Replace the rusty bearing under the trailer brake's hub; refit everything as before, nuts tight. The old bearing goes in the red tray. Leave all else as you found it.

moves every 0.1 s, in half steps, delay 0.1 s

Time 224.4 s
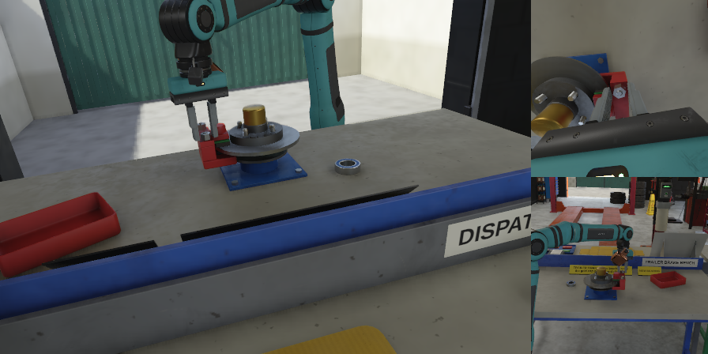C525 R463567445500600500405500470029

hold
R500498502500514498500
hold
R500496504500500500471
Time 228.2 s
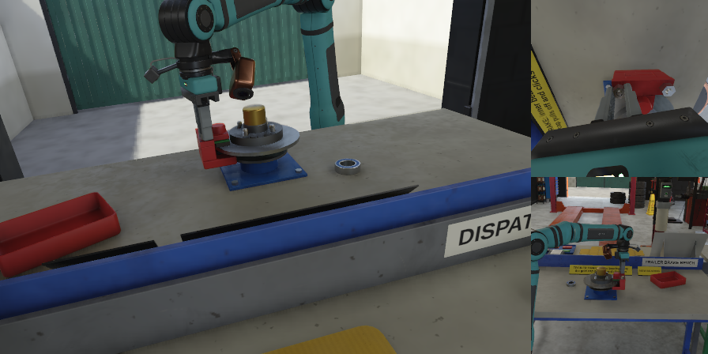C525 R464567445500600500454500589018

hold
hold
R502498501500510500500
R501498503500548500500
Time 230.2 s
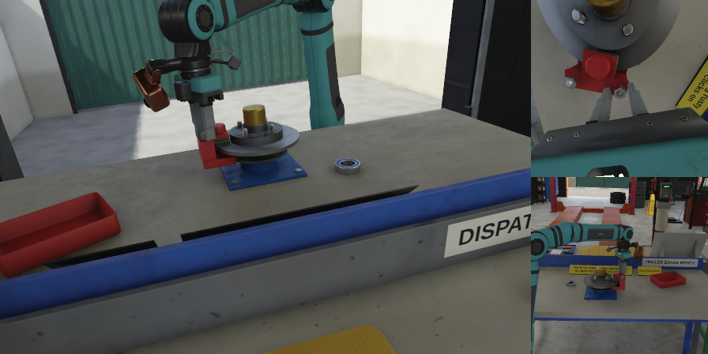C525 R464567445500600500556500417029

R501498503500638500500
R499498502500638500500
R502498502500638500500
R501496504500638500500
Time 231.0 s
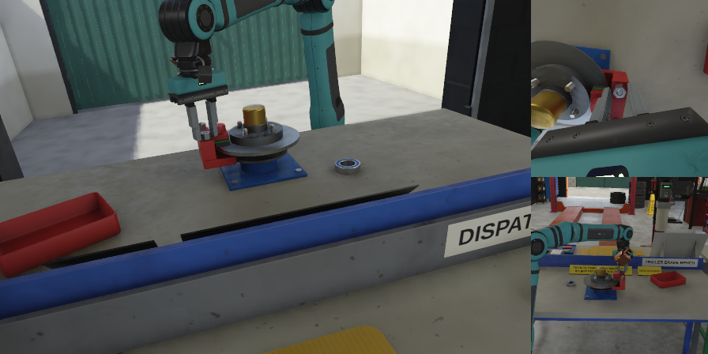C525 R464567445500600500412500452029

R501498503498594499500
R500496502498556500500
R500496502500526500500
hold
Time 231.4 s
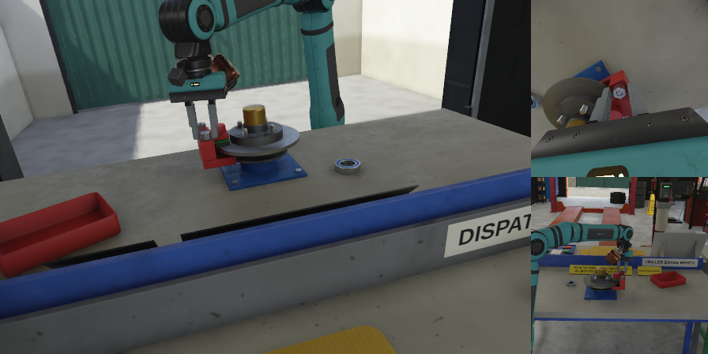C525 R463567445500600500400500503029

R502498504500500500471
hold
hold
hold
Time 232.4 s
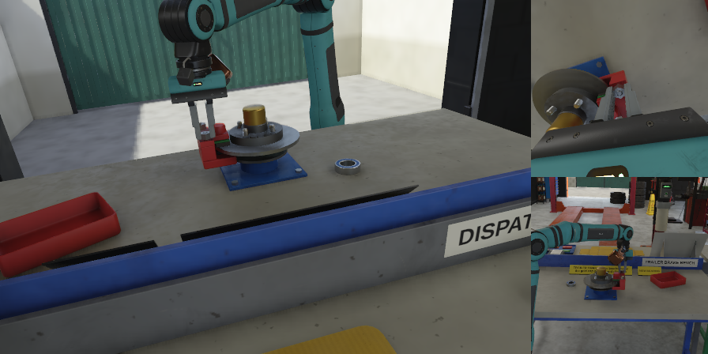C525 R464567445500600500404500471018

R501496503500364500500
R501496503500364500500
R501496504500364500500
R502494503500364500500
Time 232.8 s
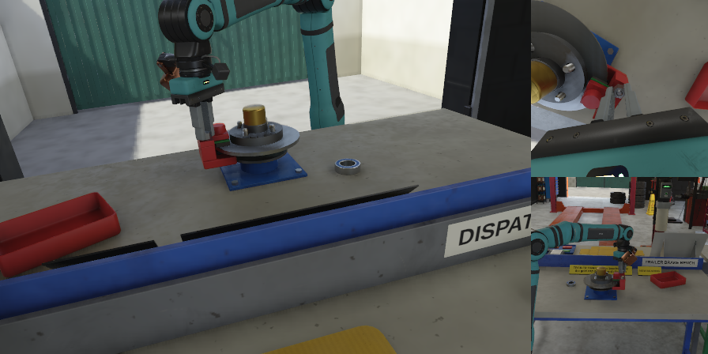C525 R463566445500600500455500411018

R501494504500364500500
R501494504500364500500
R502494504500364500500
R501494504500364500500
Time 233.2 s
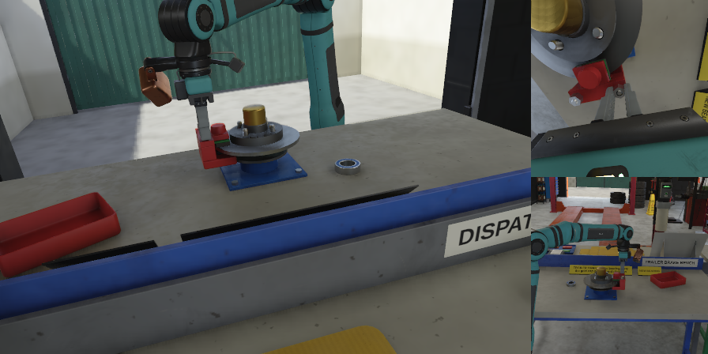C525 R463566445500600500535500406018

R502494505500364500500
R502492504500364500500
R501492504500362500500
R500492504500362500500
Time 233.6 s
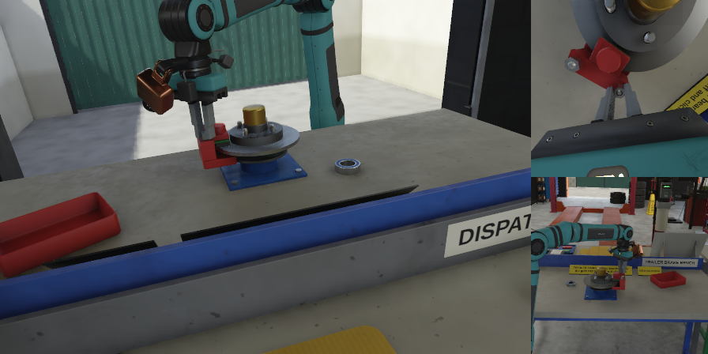C525 R464566445500600500592500462018

R502492506500364500500
R500492506500364500500
R501492504500364500500
R501490504500364500500
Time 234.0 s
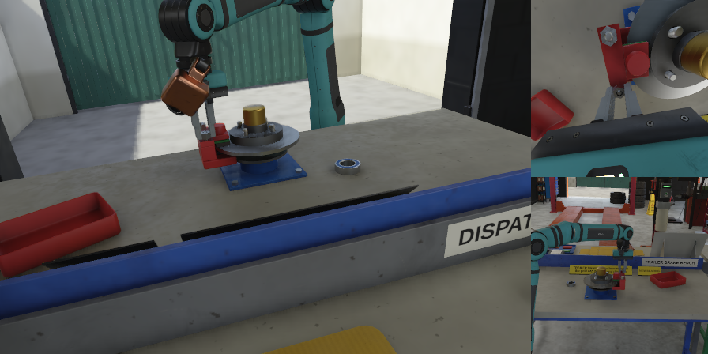C525 R464566445500600500591500542018

R500490504500364500500
R500490506500364500500
R499490506500364500500
R500490504500364500500
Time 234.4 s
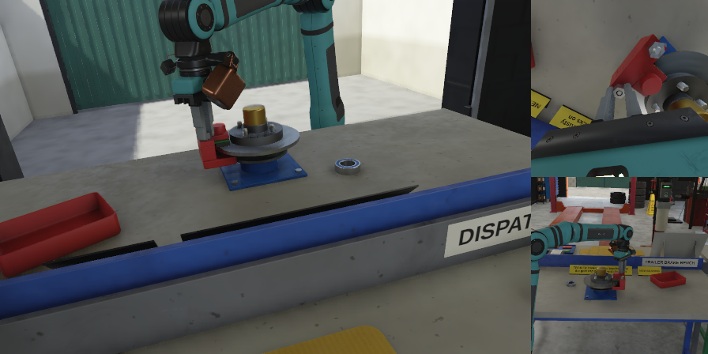C525 R464566445500600500531500595018

R499490504500364500500
R500488504500366500500
R499488504500386500500
R498488504500412500500
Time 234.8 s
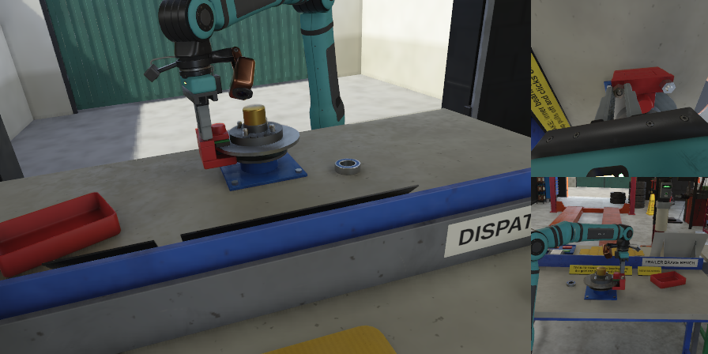C525 R464566445500600500452500588018

R500488504500448500500
hold
hold
hold
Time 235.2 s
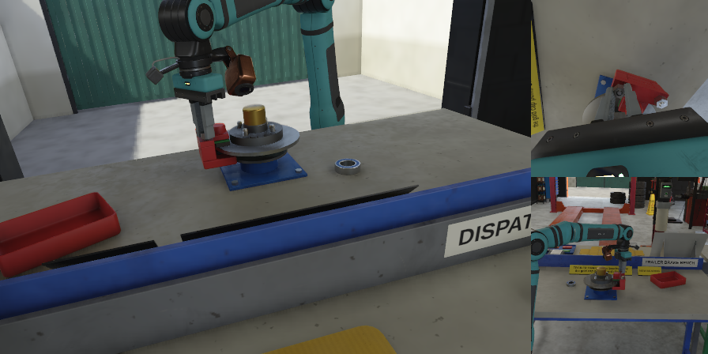C525 R464566445500600500428500569018

R500492503
R500496503
hold
R500496503500502500511
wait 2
R500498503500500500500
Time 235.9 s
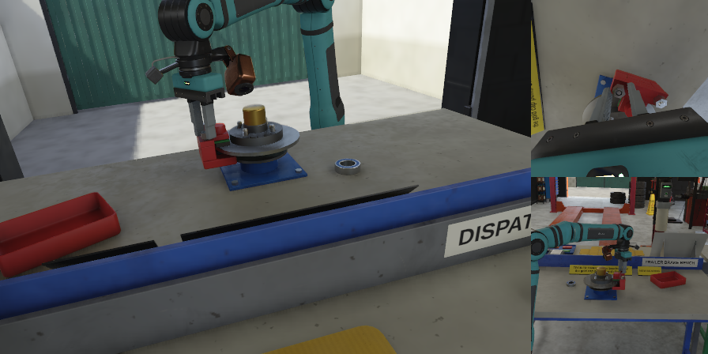C525 R464566445500600500428500569029

R500498503500508500500
R500498503500546500500
R501498501500590500500
R501498501500624500500
R501498503500636500500
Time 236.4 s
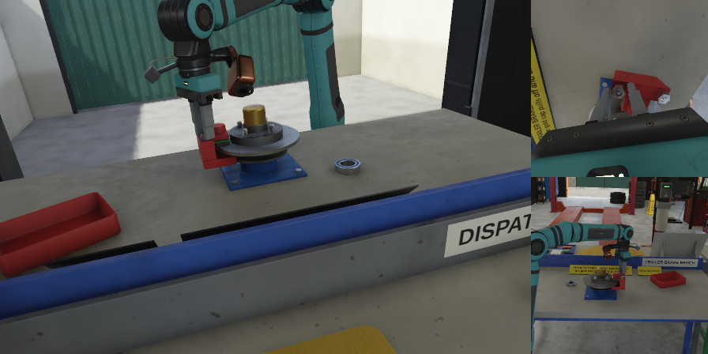C525 R463566445500600500445500584029

R500496504500638500500
R501496504500638500500
R502496502498638500500
R500498502498640500500
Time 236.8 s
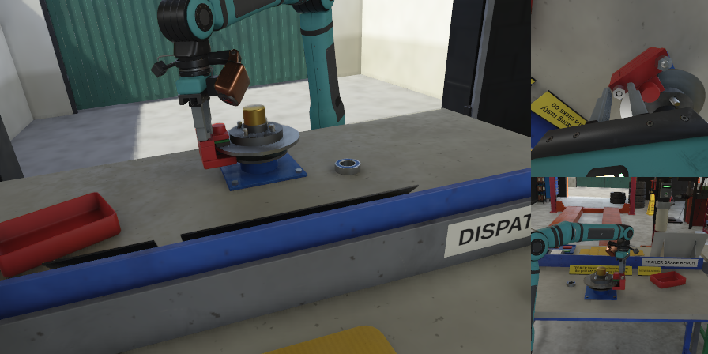C525 R463566445501600501524499597029

R501498502498640501500
R500498503500638500500
R502496504500638500500
R501496503500638500500
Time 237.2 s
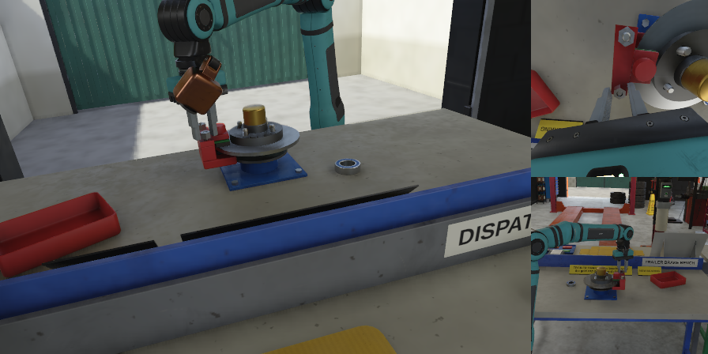C525 R463566445500600500588500547029

R501496502500638500500
R502498502500638500500
R500498502500638500500
R501498504501638502500
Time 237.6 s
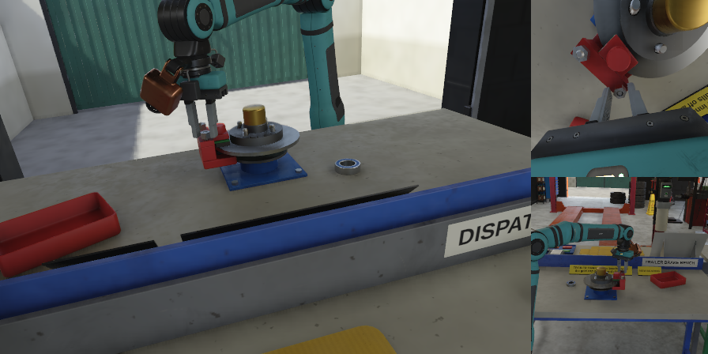C525 R464566445501600500594499466029

R501496502501638502500
R501496501500638500500
R501496503500638500500
R501498503500638500500
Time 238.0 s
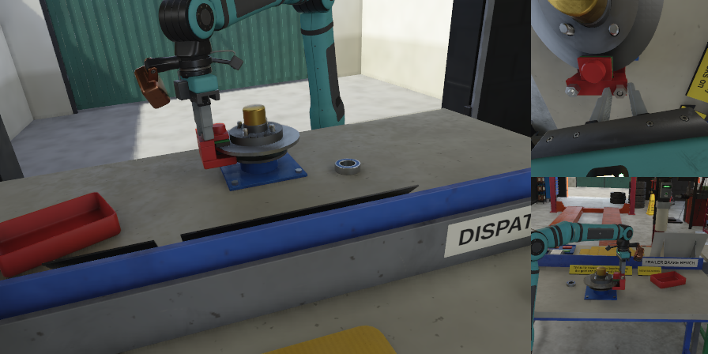C525 R464566445500600500538500408029

R501498504500638500500
R502498502500638500500
R500496502500638500500
R501496502502636499500
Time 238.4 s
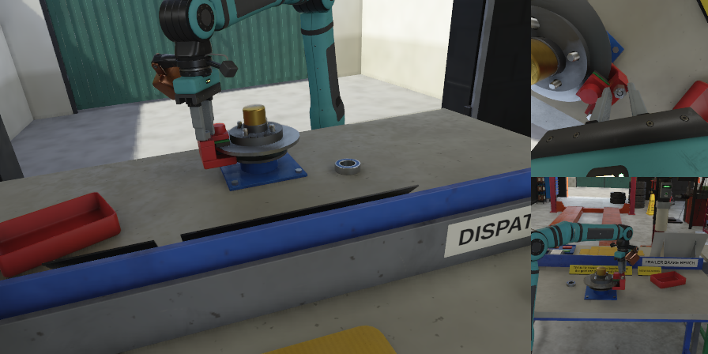C525 R464566445500600500458499409029

R500496503502618499500
R500498503500594500471
R501498503498556499500
R501498503498526499500
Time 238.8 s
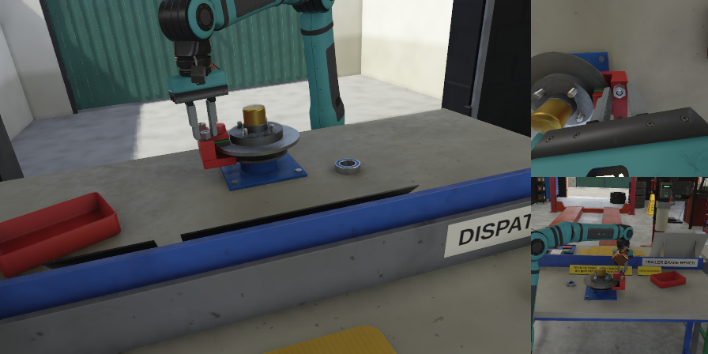C525 R464566445500600500408500461020

hold
R501498502500494500500
R501496502500458500500
R501496502500416500500
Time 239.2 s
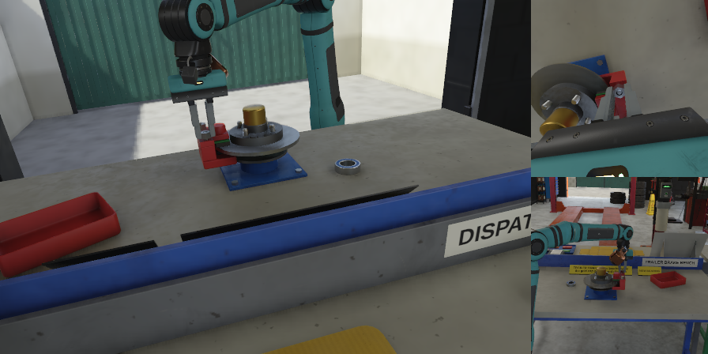C525 R464566445500600500404500472018

R501494503500384500500
R501494503500372500500
R500492503500372500500
R503492503500372500500
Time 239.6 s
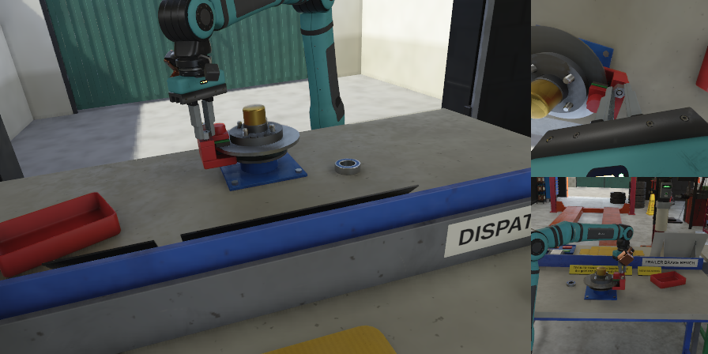C525 R463566445500600500436500424018

R502490504500372500500
R501490504500374500500
R502488504500392500500
R502488504500416500500
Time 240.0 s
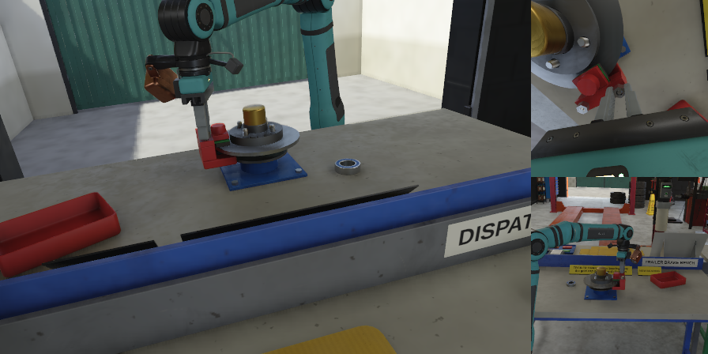C525 R463566445500600500507500400018

R503488505500452500500
R501494503500478500500
R501498503
hold
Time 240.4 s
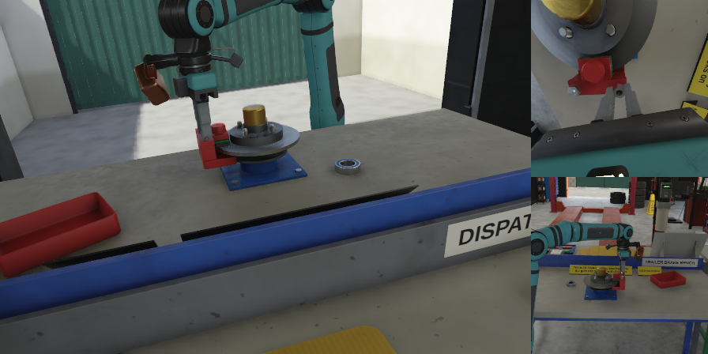C525 R463565445500600500544500410018

hold
R501480503
R495464502500504500500
R472456493500522500500
R444470482500544500500
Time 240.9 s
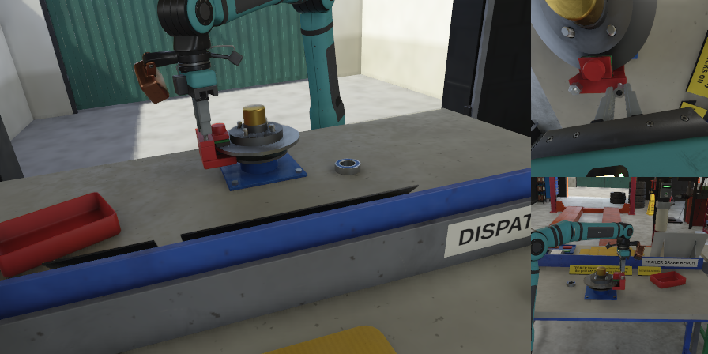C525 R463563445500600500544500410018

R420512473500560500500
R412554468500566500500
R412586472500566500500
R419598472500562500500
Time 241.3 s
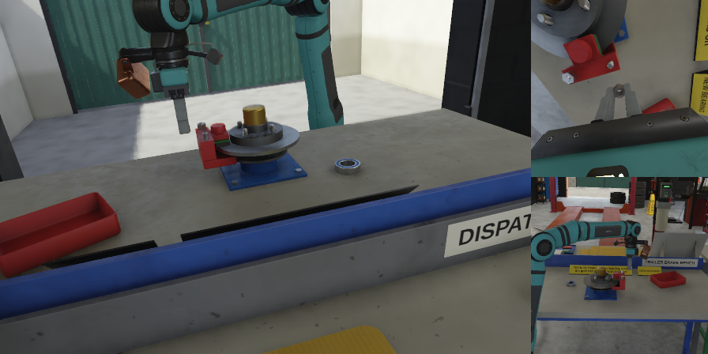C525 R452563441500600500515500401018

R427604476500556500500
R435604479498550500500
R452596484498538502500
R467580490498526502500
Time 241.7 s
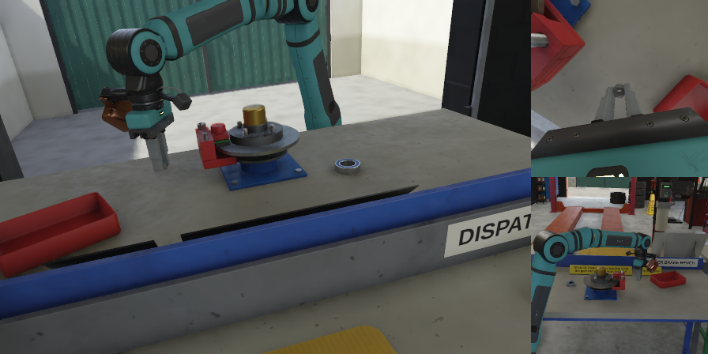C525 R438581436501600500479500402018

R482558496501514502500
R494538500
R498520501
hold
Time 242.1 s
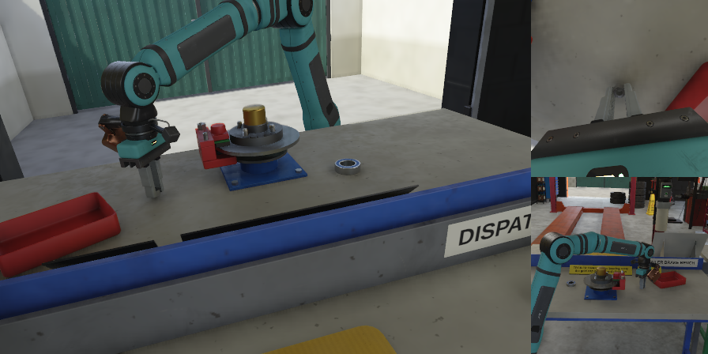C525 R434593434500600500468500405018

hold
R501498502500500500514
hold
hold
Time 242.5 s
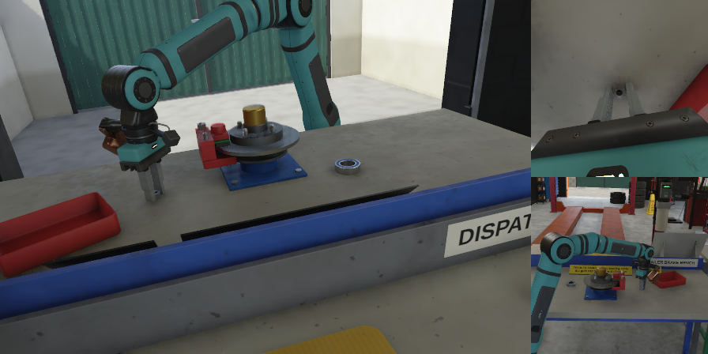C525 R434594434500600500467500405032

hold
R501494504
R501480504
R501462504
R504430507500504500500
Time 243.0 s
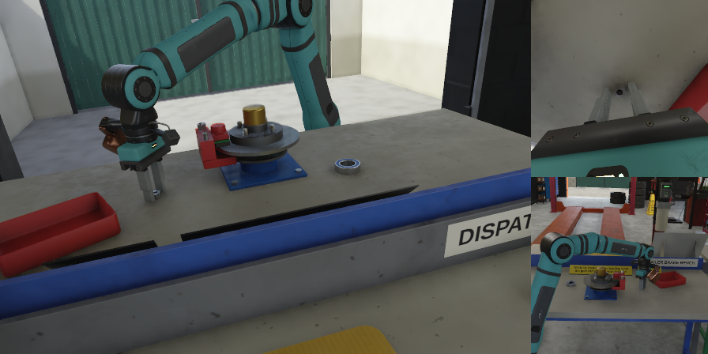C525 R434593434500600500468500405032

R511408513500510500500
R522390526500524500500
R535388543498536501500
R546394559498552501500
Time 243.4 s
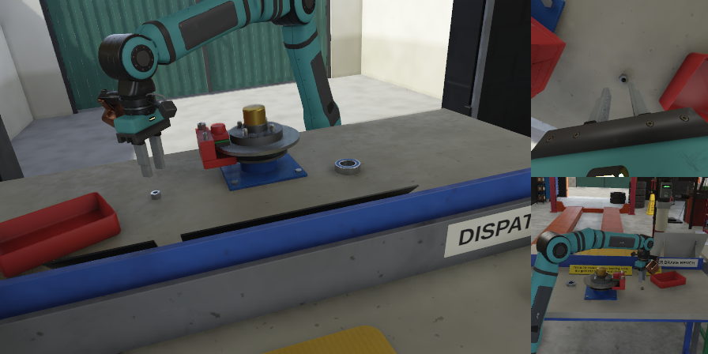C525 R436578437500600500460500409032

R557408572500564500500
R566424582501574497500
R571438587500580497500
R573454591500582500500
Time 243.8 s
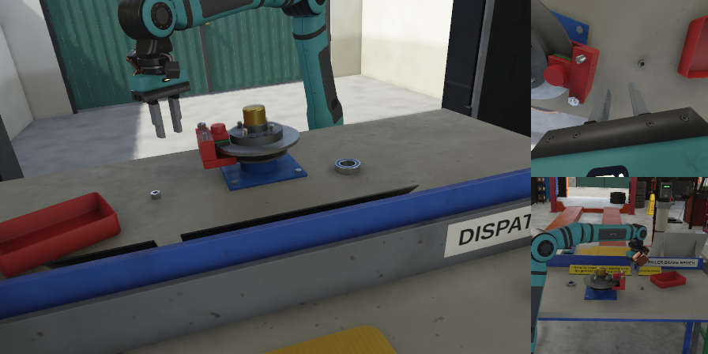C525 R446563449500600500428500431032

R568470587500578500500
R555492569500562500500
R539506548501544498500
R520510525
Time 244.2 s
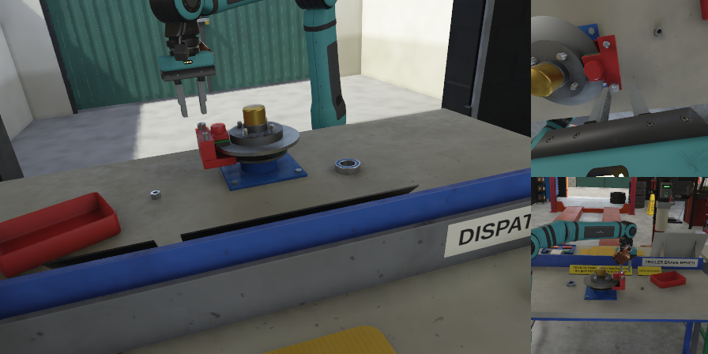C525 R457558462500600499405499468032

hold
R503500505500502500500
hold
hold
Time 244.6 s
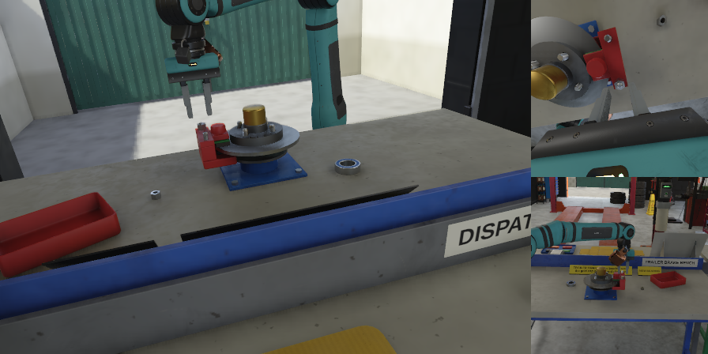C525 R459560464500600500403500474032

hold
hold
R499512502
R501528502
R501538502
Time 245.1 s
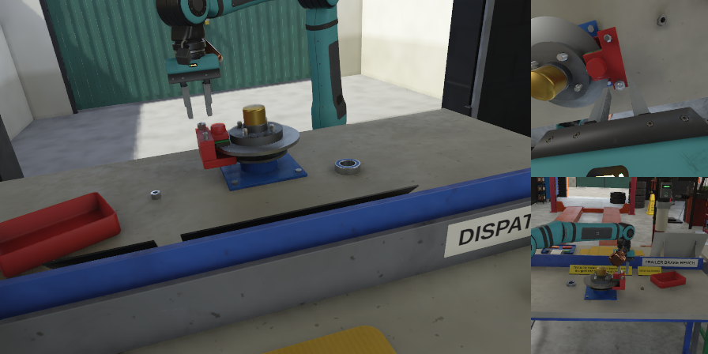C525 R459561464500600500403500474032

R501534502
R501520502
hold
R501500504
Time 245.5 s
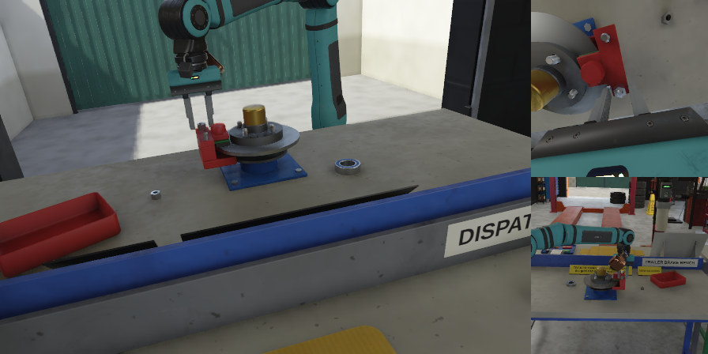C525 R459567464500600500403500474032

hold
R499498502500500500468
hold
hold
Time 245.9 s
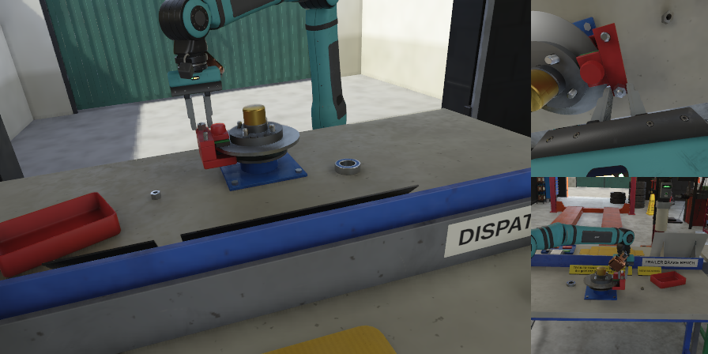C525 R458567464500600500403500474019

hold
R501498502500490500500
R501498502500472500500
R501496502500440500500
R501496503500404500500
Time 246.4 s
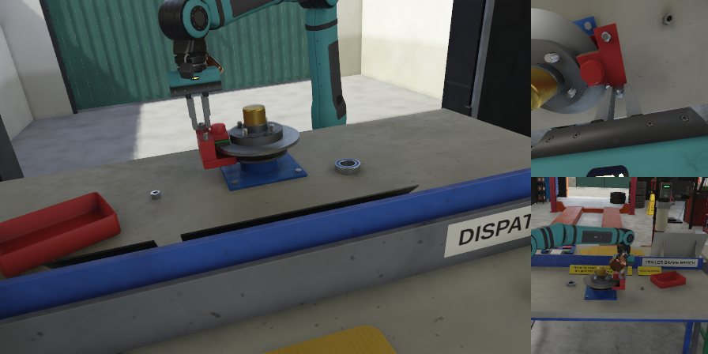C525 R458567464500600500405500470018

R501496503500376500500
R503496502500364500500
R503496503500362500500
R502496503500362500500
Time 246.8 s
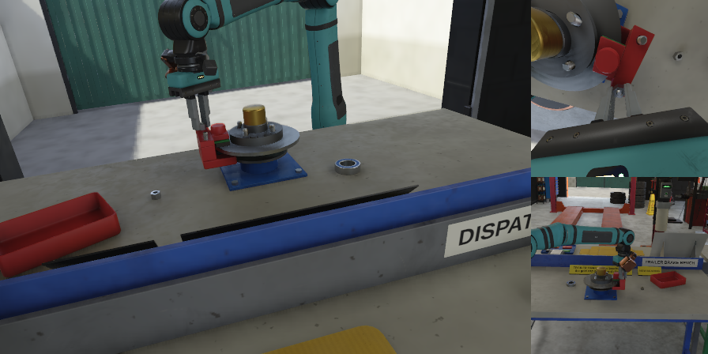C525 R458567464500600500452500413018

R503496503500362500500
R503496504500360500500
R502496504500360500500
R503496505500362500500
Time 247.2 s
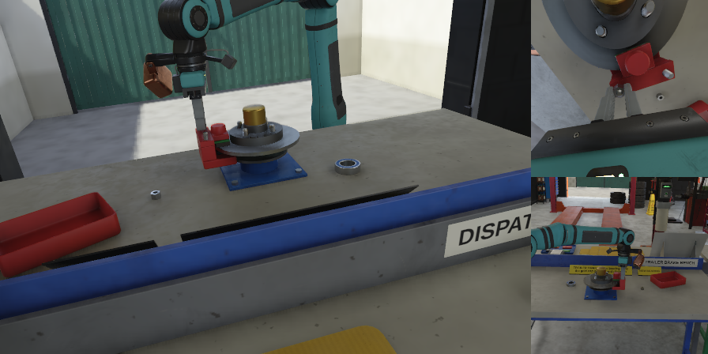C525 R458567464500600500522500402018

R503496503500362500500
R502496504500362500500
R501496504500360500500
R503496505500362500500
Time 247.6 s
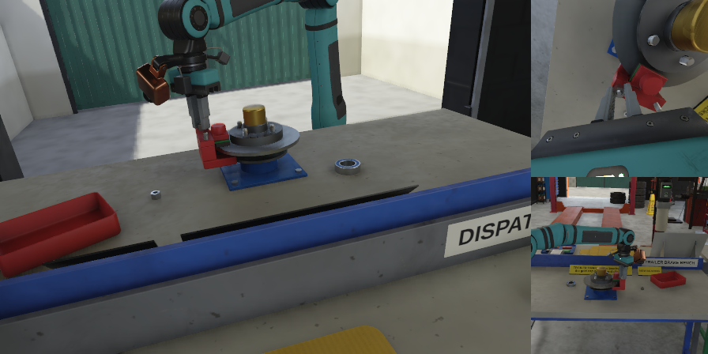C525 R458567464500600500587500451018

R502496506500362500500
R502496504500362500500
R502496504500360500500
R501496504500360500500
